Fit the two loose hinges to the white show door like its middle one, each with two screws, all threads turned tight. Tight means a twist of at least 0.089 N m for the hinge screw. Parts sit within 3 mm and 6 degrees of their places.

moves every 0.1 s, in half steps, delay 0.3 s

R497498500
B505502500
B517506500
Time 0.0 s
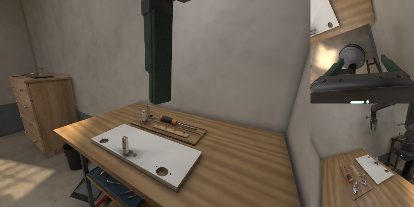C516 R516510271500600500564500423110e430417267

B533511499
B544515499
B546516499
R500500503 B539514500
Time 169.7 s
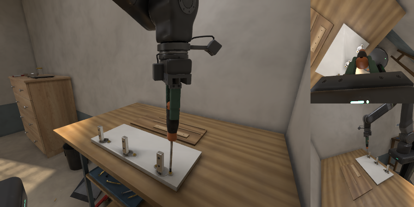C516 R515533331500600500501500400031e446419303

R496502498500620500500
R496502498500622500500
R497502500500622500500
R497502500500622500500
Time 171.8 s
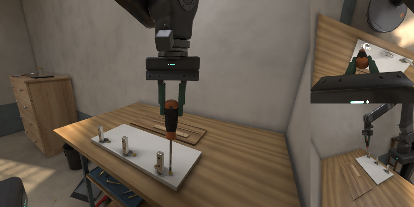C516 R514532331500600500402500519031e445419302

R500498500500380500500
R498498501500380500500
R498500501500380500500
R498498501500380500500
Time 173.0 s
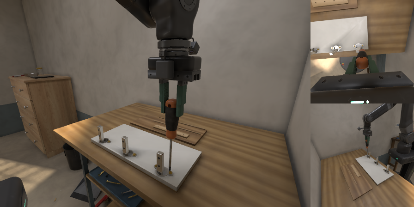C516 R515531332500600500586500450031e445419302

R496498498500380500500
R496500498500388500500
R499506498500430500500
R499510498500480500500
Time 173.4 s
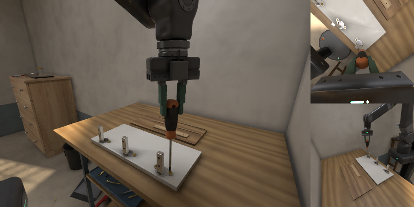C516 R514532332500600500597500526031e445419302

R499508498500532500500
R497502500500572500500
R499502498500598500500
R500502500500614500500
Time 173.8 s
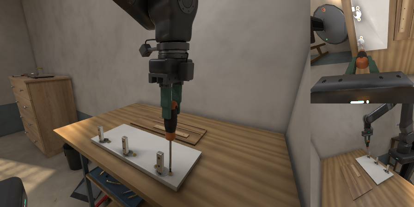C516 R514533332500600500563500578031e446419303

R500502500498620501500
R500502500498622501500
R499502498500622500500
R499502498501620502500
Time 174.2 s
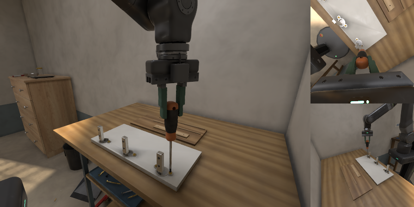C516 R514533332501600500597499523031e446419303

R500502497501620502500
R499502498500622500500
R497502497500622500500
R497502497500622500500
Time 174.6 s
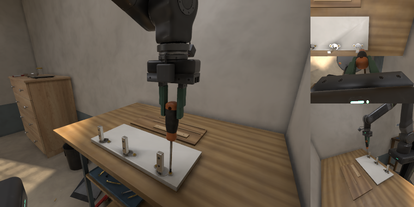C516 R515533332500600500579500438031e446419303

R497502497500622500500
R499502498500622500500
R497502497500620500500
R497502497500620500500
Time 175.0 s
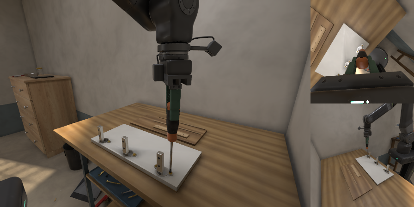C516 R515533331500600500512500401031e446419303

R497502497500622500500
R496502498500622500500
R496502498500622500500
R497502500500622500500
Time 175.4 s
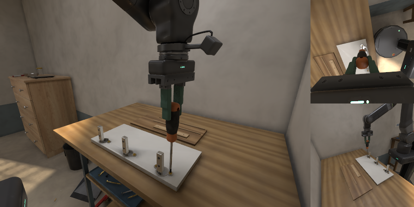C516 R515533331500600500422500437031e446419303

R497502500500622500500
R497502500500612500500
R497502500500570500500
R499502498500526500500
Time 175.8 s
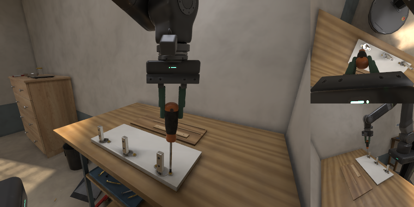C516 R514533331500600500402500522031e446419303

R499502498500506500500
hold
hold
R499494498
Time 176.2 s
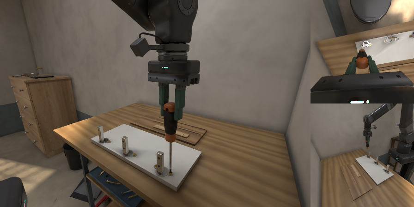C516 R514533331500600500427500568031e446419303

R499488498500496500500
R499490498500478500500
R499496498500454500500
R500498500500422500500
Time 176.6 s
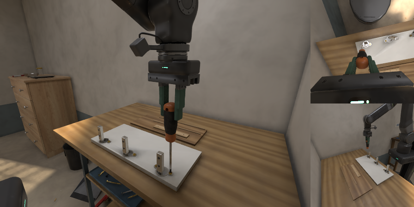C516 R514533331500600500428500569031e446419302

R500498500500396500500
R499498498500386500500
R499498498500384500500
R500498500500384500500
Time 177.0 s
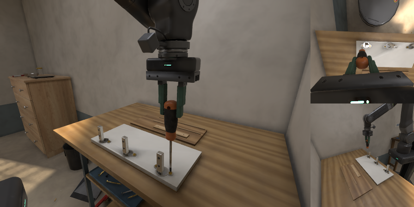C516 R514532331500600500413500550031e445419302

R500498500500384500500
R500498500500384500500
R500498500500384500500
R500498500501384502500
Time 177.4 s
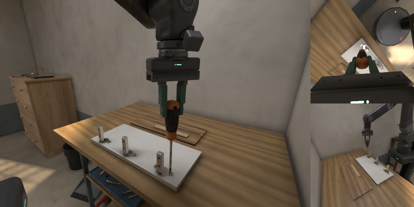C516 R514532331500600500409500458031e445419302

R498500501501384502500
R498500501500384500500
R498498501502382499500
R498498501502382499500
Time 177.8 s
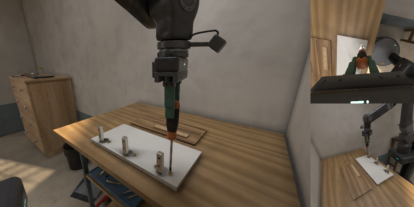C516 R515532331500600500474500404031e445419302

R497500500500392500500
R497506500500432500500
R499510498500478500500
R499508498499518498500
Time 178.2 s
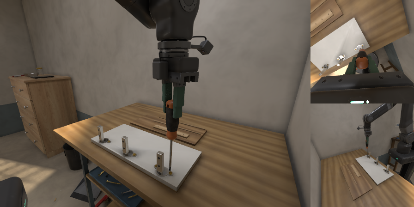C516 R515532332500600501557501418031e445419302

R499506498499548498500
R500506497500580500500
R500506497500604500500
R499504498501616502500
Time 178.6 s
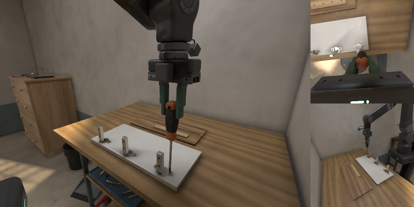C516 R515533332500600501578501437031e446419303

R497504497500618500500
R496504498500618500500
R496504498500618500500
R497504500501620502500
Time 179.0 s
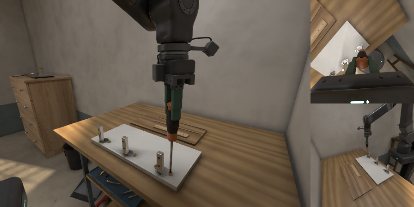C516 R515533331500600500515500401031e446419303

R499504498503612500500
R497504500502570499500
R497504500502526499500
hold
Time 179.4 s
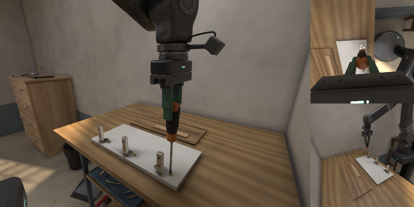C516 R515533331500600499434500425031e446419303

hold
R500504500500526500500
R499504498500548500500
R499504498502536499500
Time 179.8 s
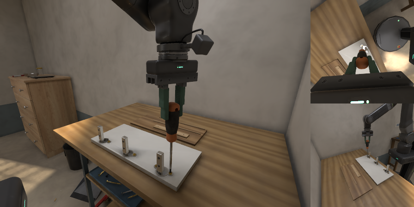C516 R514533331500600500414500449031e446419303

R497504500502514499500
hold
hold
R499504498500526500500
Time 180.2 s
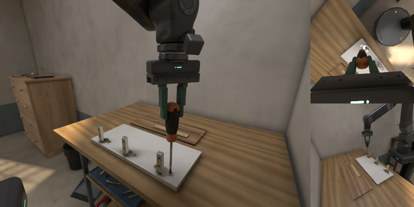C516 R514533331500600500405500468031e446419303

R499504498500546500500
R499504498500536500500
hold
hold
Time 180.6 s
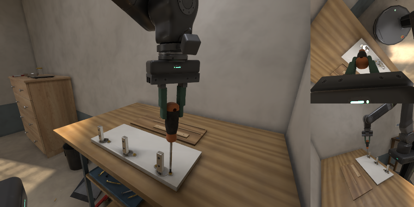C516 R514533331500600500403500476031e446419303

hold
R499504498502526499500
R497504500500546500500
R498504501500536500500
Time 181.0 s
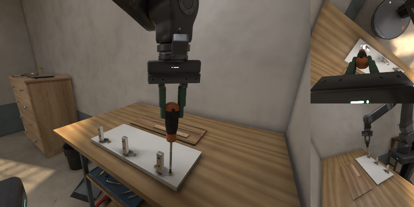C516 R514533331500600500400500492031e446419303

hold
R499504498
hold
R499504498502506499500
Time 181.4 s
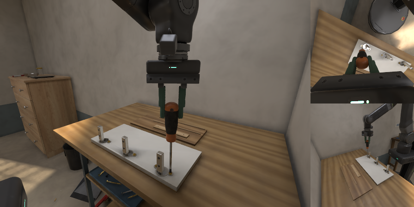C516 R514533331500600500401500513031e446419303

R497504500500526500500
R497504500500544500500
R499504498500534500500
R499504498
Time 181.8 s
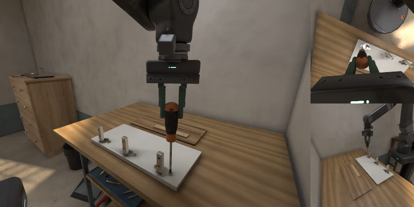C516 R514533331500600500401500516031e446419303

hold
hold
R497504500500526500500
R497504500500548500500
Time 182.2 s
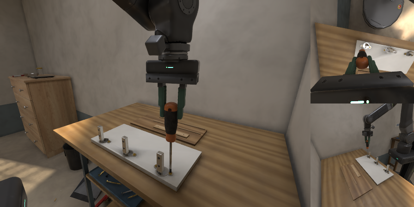C516 R514533331500600500407499536031e446419303

R497504500500536500500
hold
hold
R499494498
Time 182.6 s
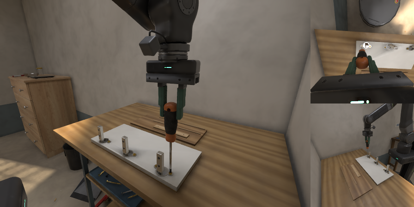C516 R514533331500600500414500552031e446419303

R499488498500498500500
R499490498500478500500
R499494498500454500500
R500498500500422500500
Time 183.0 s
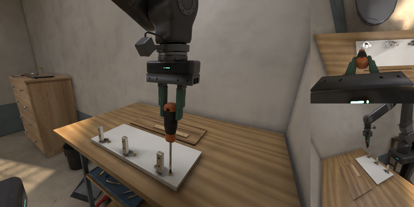C516 R514533331500600500417500556031e446419302

R500498500502398499500
R500498500502386499500
R500498497500384500500
R500500500500384500500
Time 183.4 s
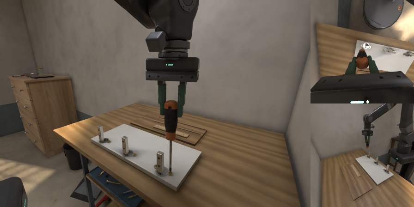C516 R514532331500600500403500525031e445419302

R500500500500384500500
R500498500500384500500
R500498500500384500500
R498498501500384500500
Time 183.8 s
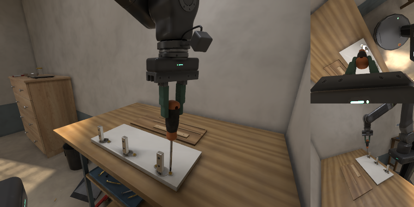C516 R515532331500600500417500444031e445419302

R498498501500382500500
R498498501500382500500
R498498501500384500500
R497498500500384500500
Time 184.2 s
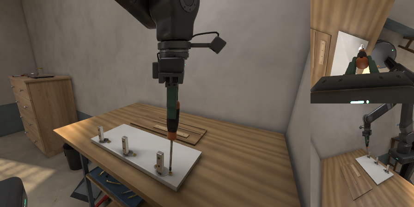C516 R515532331500600500490500401031e446419302

R497500500500392500500
R497506500500432500500
R497512500500480500500
R499508498500532500500
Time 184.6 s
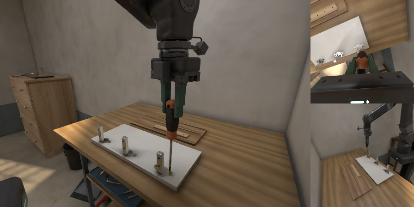C516 R515532332500600500561500421031e446419302

R499508498500564500500
R499508498500550500500
R500508500500522500500
hold
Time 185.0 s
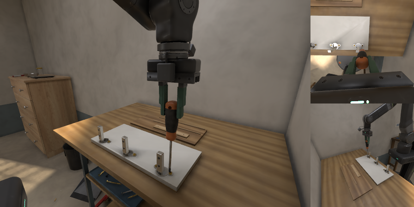C516 R515533332500600500583500444031e446419303

hold
R497498500
R497490500502494499500
R499486498502460499500
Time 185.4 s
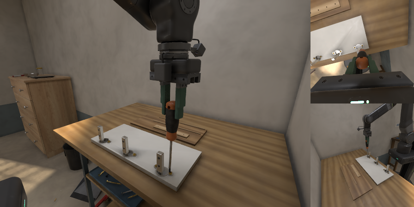C516 R515533332499600500568500427031e446420303

R499488498500420500500
R499490498500396500500
R500490500500386500500
R499490498500384500500
